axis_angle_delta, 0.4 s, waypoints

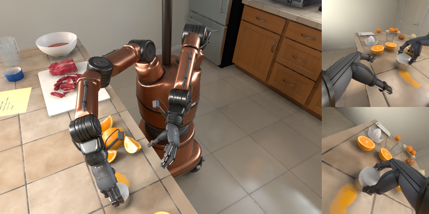R 604 -530 54, 4 18 -98, 98 -18 1, 56, tips 13 6 105, 20 74 105, 5 74 105, -9 34 52. L 556 -368 81, 3 -78 -63, -100 -1 -3, 81, tips 13 11 103, 20 -89 104, 5 -89 105, -9 -34 56. Camera 999 -594 694, -68 37 -63, 48 88 0

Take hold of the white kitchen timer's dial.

right position: -0.6 0.9 2.0; gripper: 4.1; thumb: 0.1 2.4 -0.3; index: -0.1 -1.2 -0.1; middle: 0.0 -1.1 -0.2; ring: 0.0 0.0 -0.3
left position: 0.0 0.0 0.0; rotation: -0.75 0.31 0.58 0.3; thumb: 0.0 0.0 0.0; index: 0.0 0.0 0.0; middle: 0.0 0.0 0.0; ring: 0.0 0.0 0.0
